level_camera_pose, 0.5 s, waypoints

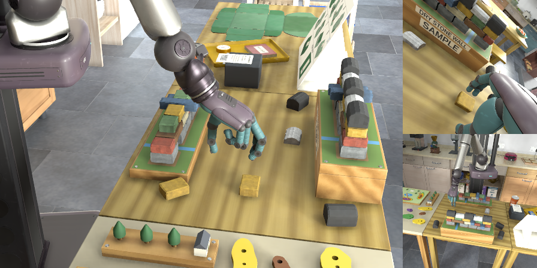R 66 548 900, 0 100 1, 98 1 -20, 63, tips 15 8 124, 24 86 126, 6 86 125, -10 40 66, -22 39 59. Base. Camera 627, 0 49 87, 100 0 0
R517637475500600501598501480063t500500500i500500500m500500500r500500500l500500500 B500500500

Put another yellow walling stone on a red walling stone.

R525645468500600500598500479063i500501500m500501500r500501499l501500500 B500499500
